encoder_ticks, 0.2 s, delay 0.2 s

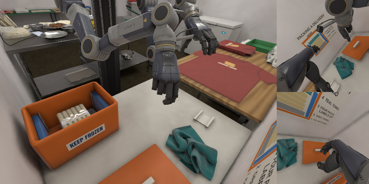R joints -13 66 -31 56 -2 -95 55, 651 -8 311, 0 0 -100, 92 -39 0, 34, tips 15 22 124, 24 72 125, 6 72 125, -10 40 66, -21 39 60. L joints -2 39 9 115 10 -101 -12, 535 190 382, 29 -6 -96, -94 19 -29, 96, tips 15 32 110, 21 -126 111, 3 -126 112, -13 -126 108, -30 -122 88. Torso joints 696. Base. Camera 918 -254 597, -69 37 -62, 44 90 5
1899,2796,1699,2686,2023,963,2672,34,15,22,124,24,72,125,6,72,125,-10,40,66,-21,39,60,2023,2496,2150,3353,2160,895,1910,96,15,32,110,21,-126,111,3,-126,112,-13,-126,108,-30,-122,88,696,0,0,2048

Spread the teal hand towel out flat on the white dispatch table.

1901,2794,1700,2692,2023,962,2671,34,15,23,124,24,72,125,6,71,125,-10,40,66,-21,40,60,2022,2496,2149,3355,2158,894,1911,96,15,33,110,22,-126,110,4,-126,112,-13,-126,108,-29,-122,87,696,20,36,2177
